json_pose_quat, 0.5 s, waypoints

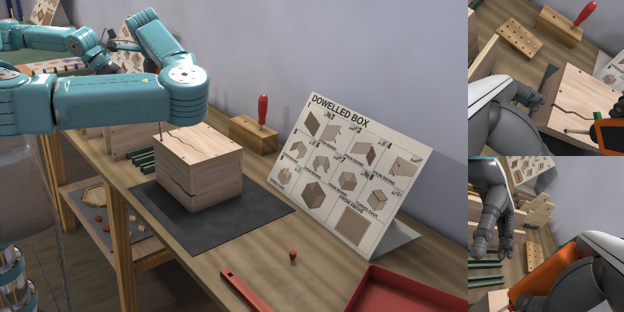R 476 -53 304, 2 3 -100, 80 60 3, 33, tips 27 22 124, 20 72 125, 4 68 123. L 458 28 254, -10 -89 -44, -71 -24 66, 96, tips 15 12 123, 21 -106 124, 4 -106 125. Base. Camera -186 -1031 739, 61 63 -48, 72 -69 1
{"right": {"position": [0.476, -0.053, 0.304], "rotation": [0.002, 0.446, 0.895, 0.017], "gripper": 0.033, "thumb": [0.027, 0.022, 0.124], "index": [0.020, 0.072, 0.125], "middle": [0.004, 0.068, 0.123]}, "left": {"position": [0.458, 0.028, 0.254], "rotation": [0.505, 0.770, -0.354, 0.165], "gripper": 0.096, "thumb": [0.015, 0.012, 0.123], "index": [0.021, -0.106, 0.124], "middle": [0.004, -0.106, 0.125]}, "base": [0.000, 0.000, 0.000]}

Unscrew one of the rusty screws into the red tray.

{"right": {"position": [0.476, -0.054, 0.286], "rotation": [-0.001, 0.443, 0.897, 0.012], "gripper": 0.018, "thumb": [0.020, 0.058, 0.111], "index": [0.020, 0.047, 0.117], "middle": [0.005, 0.061, 0.121]}, "left": {"position": [0.460, 0.028, 0.254], "rotation": [0.505, 0.770, -0.354, 0.164], "thumb": [0.016, 0.012, 0.124], "middle": [0.004, -0.107, 0.125]}}
